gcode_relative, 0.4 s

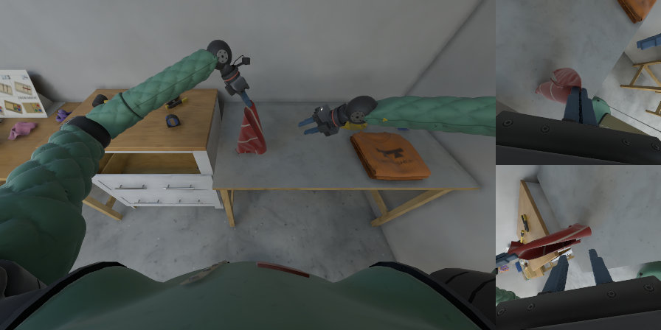R 681 -241 1088, 40 59 -70, -24 -67 -71, 36. L 776 -6 1142, -3 -49 -87, -87 -41 26, 2. Base. Head 0 53. Camera 138 -3 1553, 60 0 -80, 0 -100 0

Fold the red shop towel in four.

T1 G91 G1 X1.1 Y-0.1 Z-0.7
T2 G91 G1 X1.3 Y-0.1 Z-0.9 A0.0 B0.0 C0.0 S0.0
